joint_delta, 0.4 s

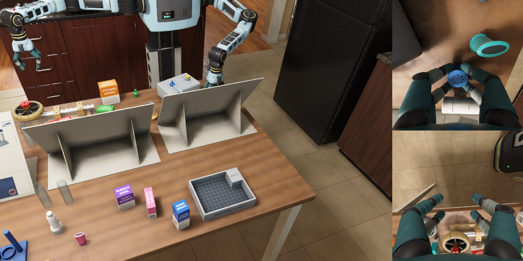R joints 88 119 -89 68 -89 89 46, 128 -747 1023, 0 0 -100, 13 99 0, 50, tips 19 -33 131, 19 33 131, -19 33 131, -19 -33 131. L joints 74 25 -94 85 -104 78 151, 484 71 881, 1 0 -100, 2 100 0, 10, tips 19 13 130, 19 -14 130, -19 -14 130, -19 15 130. Torso joints 756. Base. Camera 1576 -543 1731, -68 32 -66, 40 91 3

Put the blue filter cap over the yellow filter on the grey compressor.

R500500500499500500499501t500500500i500500500m500500500r500500500 L562514520552550554469490t499491497i500516493m500516492r500483493 B500500500
